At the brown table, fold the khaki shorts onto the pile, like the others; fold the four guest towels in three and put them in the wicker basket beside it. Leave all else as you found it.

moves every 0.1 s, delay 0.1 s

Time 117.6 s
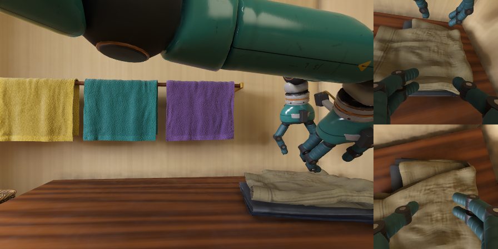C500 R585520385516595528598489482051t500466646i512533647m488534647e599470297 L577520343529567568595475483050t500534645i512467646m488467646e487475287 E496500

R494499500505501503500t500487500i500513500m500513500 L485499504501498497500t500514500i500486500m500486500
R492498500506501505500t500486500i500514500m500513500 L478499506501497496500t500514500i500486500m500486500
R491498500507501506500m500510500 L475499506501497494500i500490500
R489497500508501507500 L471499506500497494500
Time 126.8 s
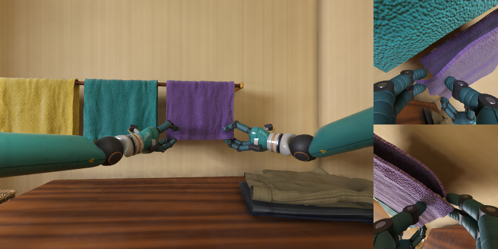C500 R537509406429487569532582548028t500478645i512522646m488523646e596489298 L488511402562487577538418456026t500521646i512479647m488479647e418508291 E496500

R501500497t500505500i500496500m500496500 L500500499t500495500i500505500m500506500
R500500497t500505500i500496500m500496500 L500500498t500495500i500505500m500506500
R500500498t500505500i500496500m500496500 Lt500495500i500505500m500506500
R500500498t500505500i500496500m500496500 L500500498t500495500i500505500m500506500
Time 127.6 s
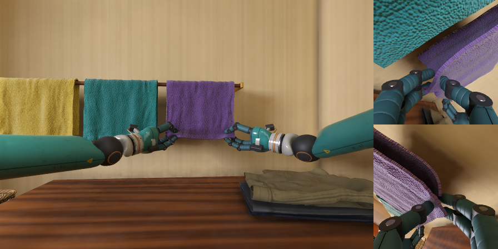C500 R537509404429487569532582548007t500490646i512514646m488514646e599488297 L488510401562487577538418456003t500510646i512491647m488491648e417509290 E496500

R501500498t500505500i500496500m500496500 L500500498t500494500i500506500m500508499
Rt500505500i500496500m500496500 Lt500493499i500506499
R500500499t500506499i500495500m500495500 L500500499t500492497i500506498m500508497
Rt500506499i500495500m500494500 Lt500482491i500514493m500516492
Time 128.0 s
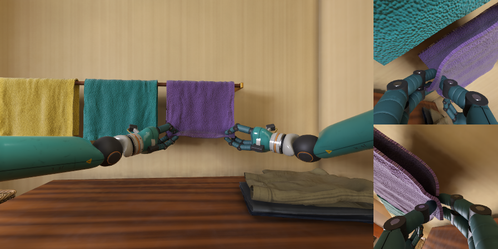C500 R537509403429487569532581548002t500493646i512511647m488512647e600488296 L488510400562487577538418456000t500509647i512494648m488493649e416510290 E496500

Rt500502498i500494499m500493499 Lt500473484i500521489m500523488
Rt500502498i500493499m500492499 Lt500471482i500523487m500525486
Ri500492499m500491499 Lt500472483i500522488m500524487
Ri500493499
Rt500504498i500492498m500492498
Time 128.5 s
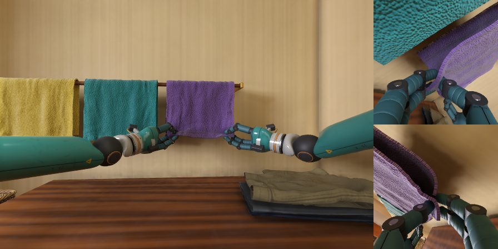C500 R537509403429487569532582548000t500490647i512507648m488508649e600488296 L488510400562487577538418456000t500507646i512495647m488495648e416510290 E496500

Rt500512495i500492496m500491495
Rt500522489i500485492m500484491
Rt500530483i500479488m500478487
R500500499 L500500499
R500500498t500529483m500477488 L500500498
R500500498 L500500498
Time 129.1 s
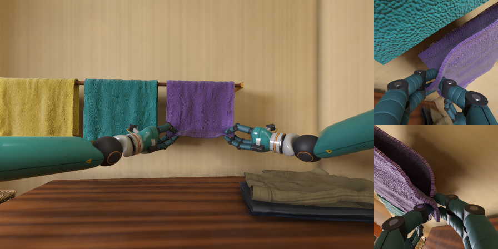C500 R537509403429487569532581548000t500491647i512505647m488507648e600488296 L488510400562487577538418456000t500507646i512495647m488495648e416510290 E496500

R500500498 L500500498
R500500496 L500499496
R500499493499500501500 L500498494499500499500
R501497491497500502500 L501498492497500498500
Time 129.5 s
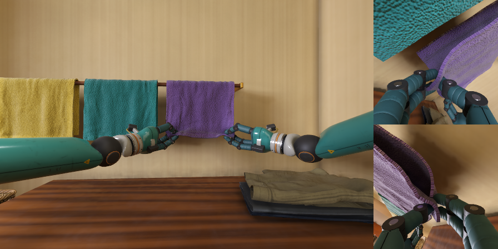C500 R537509401429487569532582548000t500491647i512505647m488507648e601488296 L488510398562487577538418456000t500507646i512495647m488495648e415511289 E496500

R501496489496500503500 L501498489497501497500
R501496487496500503500 L501496487496501496500
R501496486496500503500 L501496487496501496500
R501494487496499503500 L501495488496501496500
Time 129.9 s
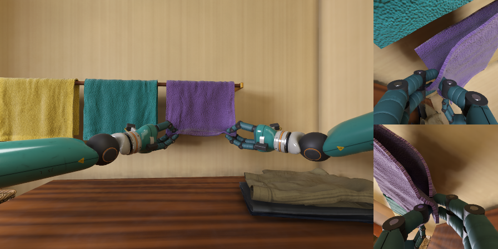C500 R537507396429488570529585543000t500492646i512505647m488505647e606487292 L489509393562489577533414461000t500507646i512495647m488495648e412514286 E496500

R501496487496499503500 L501496488496500496500
R501496489496499503500 L500497490497500497500
R501497491497499502500 L500497492498501498500
R500497495498500502500 L500497495498501498500
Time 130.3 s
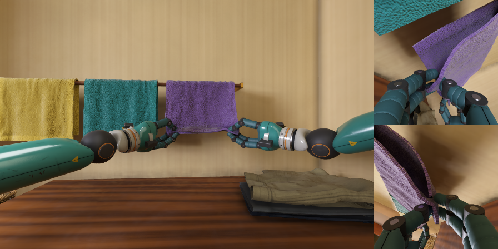C500 R538506391429490570524589538000t500492646i512505647m488505647e611484289 L489507389562490578529411465000t500507646i512495647m488495648e411520282 E496500

L500499498499500499500
hold
hold
hold
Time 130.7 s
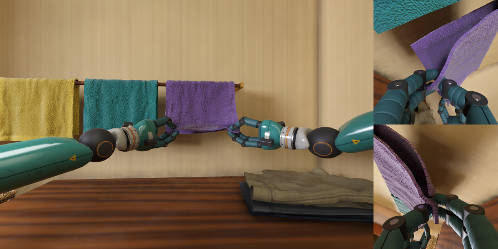C500 R538505390429489570523590537000t500492646i512505647m488505647e613484288 L489507388562490578528410466000t500507646i512495647m488495648e410520281 E496500

hold
hold
hold
hold
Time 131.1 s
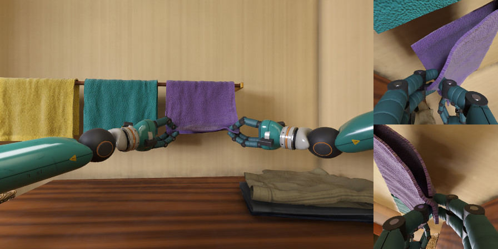C500 R538505390429489570523590537000t500492646i512505647m488505647e613484288 L489507388562490578528410466000t500507646i512495647m488495648e410520281 E496500

hold
hold
hold
hold
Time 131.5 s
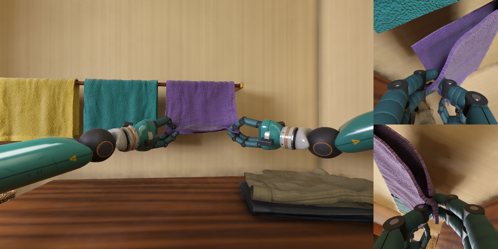C500 R538505390429489570523590537000t500492646i512505647m488505647e612484288 L489507388562490578528410466000t500507646i512495647m488495648e410520281 E496500

hold
hold
R500500498 L500501498
R501501496499500500500 L500501496499500499500
R501501494498500501500 L501500494
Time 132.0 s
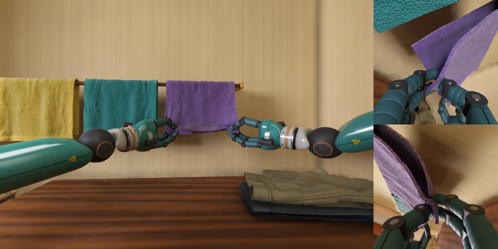C500 R538505390429490570523590537000t500492646i512505647m488505647e613484288 L489507387562490578528410466000t500507646i512495647m488495648e410520281 E496500

R501501494 L501499494499500499500
R501501495499500501500 L501500494498500499500
R501500495499500501500 L500501495498500499500
R500500494498499501500 L501500494499501499500
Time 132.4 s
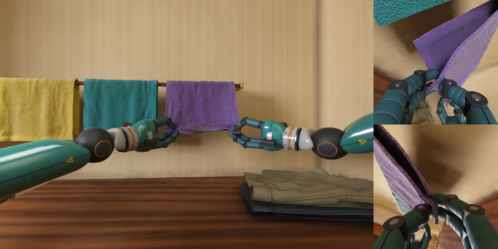C500 R538506387429490570522591535000t500492646i512505647m488505647e614484286 L489507385562491578526409468000t500507646i512495647m488495648e411524279 E496500

R500501494 L501500494499501498500
R501501494499500501500e503496497 L500500494
R501501494499500501500 L500500494499500499500
R500500495498500501500 L500499494498500499500
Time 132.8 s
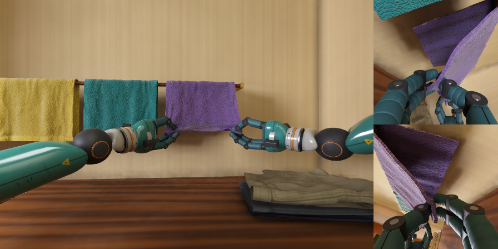C500 R538506385429491570521592533000t500492646i512505647m488505647e616483285 L490507382563491577524408469000t500507646i512495647m488495648e410526277 E496500

R500502495 L501501495498500499500
R500501494499500501500 L501500495499500499500
R501501494499500501500 L500500494499500499500
R501500494498499501500 L500500494499500499500
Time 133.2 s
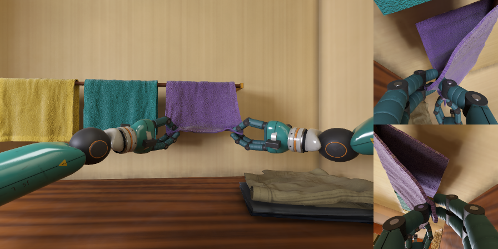C500 R538507382429491570519593531000t500492646i512505647m488505647e617483283 L490507380562492578523407472000t500507646i512495647m488495648e411528276 E496500

R501500495 L500500494499500498500
R500501495499500501500 L501500495
R500501494499500501500 L501500495498500499500
R501500494498500501500 L500500494498500499500
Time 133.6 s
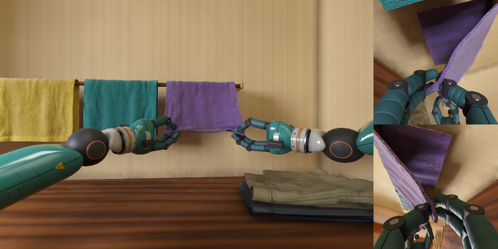C500 R538507380429492570518594529000t500492646i512505647m488505647e619482282 L490507377562492578521406473000t500507646i512495647m488495648e411531273 E496500

R501501495498500501500 L500500494
R500501496 L500499496499500499500
hold
hold
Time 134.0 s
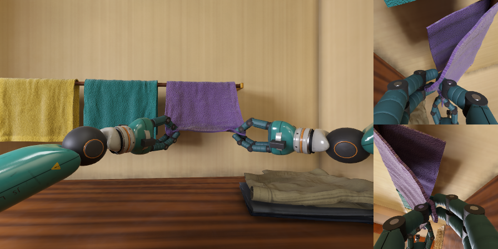C500 R539507378429492570517595527000t500492646i512505647m488505647e620482280 L490507375562492578520405475000t500507646i512495647m488495648e412533272 E496500

hold
hold
hold
hold
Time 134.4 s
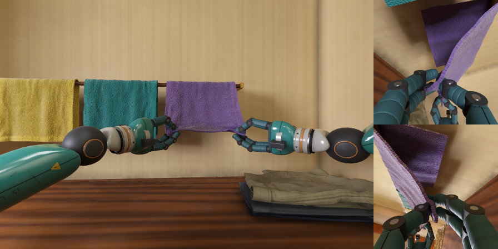C500 R539507378429493570517595527000t500492646i512505647m488505647e620482280 L490507375562493578520405475000t500507646i512495647m488495648e412533272 E496500

hold
hold
hold
hold
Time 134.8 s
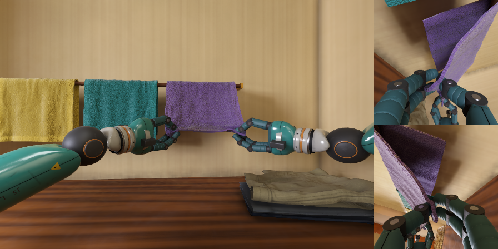C500 R539507378429493570517595527000t500492646i512505647m488505647e620482280 L490507375562493578520405475000t500507646i512495647m488495648e412533272 E496500

hold
hold
hold
hold
